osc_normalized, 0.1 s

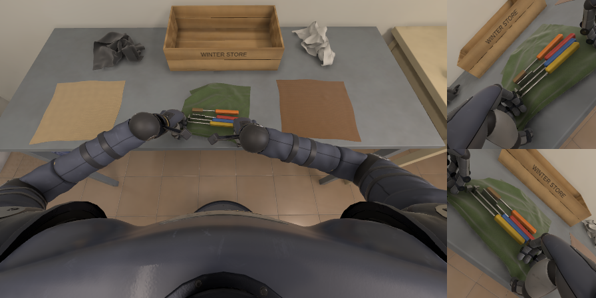R 412 -54 15, -1 0 -100, 100 6 -1, 33, tips 16 25 124, 21 72 125, 4 74 125, -12 70 121, -28 72 109. L 443 163 15, 0 0 -100, -97 25 0, 31, tips 15 -24 124, 21 -70 125, 4 -71 125, -13 -69 121, -27 -71 109. Base. Head 0 66. Camera 109 0 597, 41 0 -91, 0 -100 0

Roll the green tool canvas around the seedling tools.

[0.000, 0.000, 0.000, 0.000, 0.000, 0.000, 0.47, -0.001, 0.013, -0.001, 0.000, -0.010, 0.002, 0.000, -0.012, -0.002, 0.000, -0.012, 0.000, 0.000, -0.008, 0.000, 0.004, -0.001, 0.000, -0.004, 0.002, -0.002, 0.58, 0.004, -0.029, -0.010, 0.000, 0.016, -0.006, 0.000, 0.011, -0.006, 0.000, 0.000, 0.000, 0.000, 0.000, 0.000, 0.000, 0.000, 0.000, 0.000, 0.000]
